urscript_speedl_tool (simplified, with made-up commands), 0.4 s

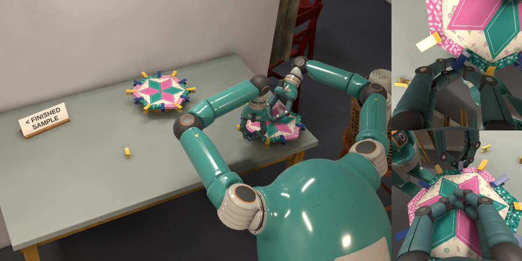R 351 1296 1527, -46 56 -69, -78 11 62, 0, tips 0 -8 144, 12 2 146, -12 0 143. L 266 1311 1438, 0 100 0, 96 0 -27, 0, tips 0 9 145, 12 -10 147, -12 -2 145. Base. Camera 2182, 3 67 74, 100 -5 0

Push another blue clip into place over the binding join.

right: speedl(in_tool([0.000, 0.000, 0.000, 0.00, 0.00, 0.00]), a=5)
right: rq_move(255)
right: set_thumb([0.000, -0.004, 0.000])
right: set_index([0.000, 0.000, 0.000])
right: set_middle([0.000, 0.000, 0.000])
left: speedl(in_tool([0.000, 0.000, 0.000, 0.00, 0.00, 0.00]), a=5)
left: rq_move(255)
left: set_thumb([0.000, 0.000, 0.000])
left: set_index([0.000, 0.000, 0.000])
left: set_middle([0.000, 0.000, 0.000])
set_base([0.000, 0.000, 0.000])
